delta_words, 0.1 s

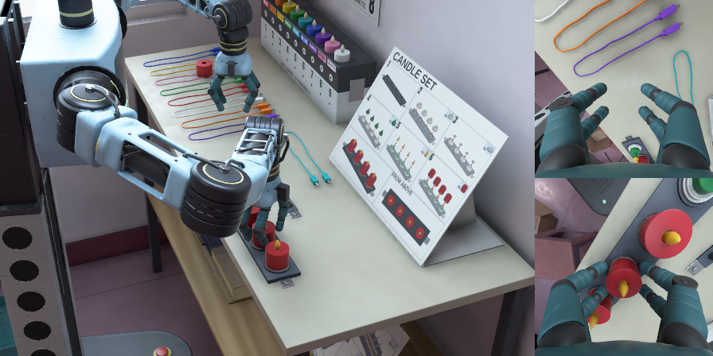R -6 973 1260, 0 100 0, 51 0 86, 40, tips 19 -29 130, 19 28 131, -19 28 131, -19 -28 130. L -76 904 1660, 0 100 0, 100 0 -9, 44, tips 19 30 131, 19 -30 131, -19 -30 131, -19 30 131. Base. Camera 1015, 0 56 83, 100 0 0

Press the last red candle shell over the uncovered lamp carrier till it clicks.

R up 3 open 4t499499501i500502501m500502501r500498501 L away 1 close 1t500500500i500500500m500500500r500500500 B500500500
